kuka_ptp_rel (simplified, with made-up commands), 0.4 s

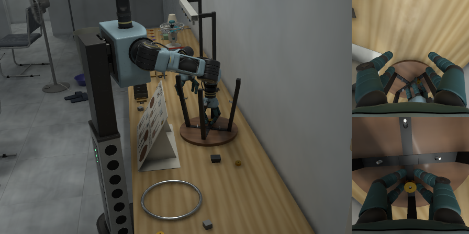R joints 71 9 -111 71 -100 66 110, 439 -36 44, -6 -7 -100, -74 68 0, 13, tips 19 -14 131, 19 15 131, -19 19 133, -19 -19 133. L joints 29 36 -49 113 -134 102 59, 394 148 145, 0 0 -100, 100 9 0, 70, tips 18 43 131, 19 -43 131, -19 -43 131, -19 43 131. Torso joints 808. Base. Camera -382 -1700 1025, 32 83 -46, 92 -38 -5

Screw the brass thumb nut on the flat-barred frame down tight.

R: PTP_REL {A1 -2.13, A2 1.13, A3 3.38, A4 0.53, A5 -0.91, A6 -0.76, A7 37.23}
R: GRIP(22.8)
R: SET_thumb({thumb_x 0.0, thumb_y -5.1, thumb_z 0.0})
R: SET_index({index_x 0.0, index_y 4.6, index_z -0.1})
R: SET_middle({middle_x 0.0, middle_y 3.8, middle_z -0.4})
R: SET_ring({ring_x 0.0, ring_y -2.2, ring_z -1.1})
L: PTP_REL {A1 -0.02, A2 0.01, A3 0.00, A4 0.05, A5 -0.01, A6 0.01, A7 0.02}
L: GRIP(70.1)
